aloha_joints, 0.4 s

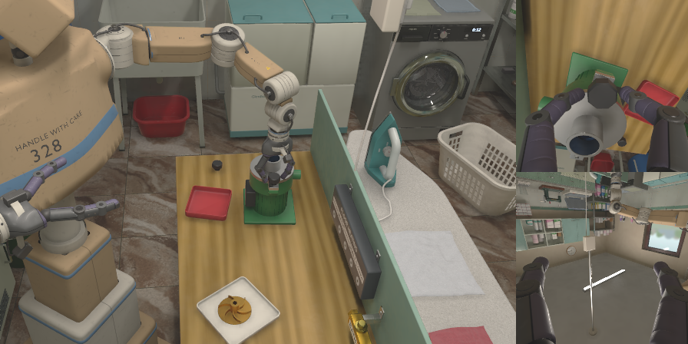R joints 40 65 0 118 -51 39 0, 363 -211 619, 23 97 -7, -97 24 4, 126, tips 0 -74 146, 0 74 147. L joints 88 47 -106 68 -74 5 162, 434 437 204, -1 0 -100, -64 -77 0, 43, tips 0 30 146, 0 -29 147. Torso joints 703. Base. Camera 926 -704 1226, -34 70 -63, 88 47 5
[1.543, 0.813, -1.842, 1.185, -1.293, 0.093, 2.832, 0.34, 0.000, 0.030, 0.146, 0.000, -0.029, 0.147, 0.700, 1.129, -0.002, 2.062, -0.882, 0.684, 0.000, 1.00, 0.000, -0.074, 0.146, 0.000, 0.074, 0.147, 0.703, 0.000, 0.000, 0.000]

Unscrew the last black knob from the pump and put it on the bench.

[1.577, 0.810, -1.912, 1.207, -1.256, 0.124, 2.353, 0.34, 0.000, 0.030, 0.146, 0.000, -0.030, 0.147, 0.700, 1.130, -0.002, 2.062, -0.882, 0.684, 0.000, 1.00, 0.000, -0.074, 0.146, 0.000, 0.074, 0.147, 0.703, 0.000, 0.000, 0.000]
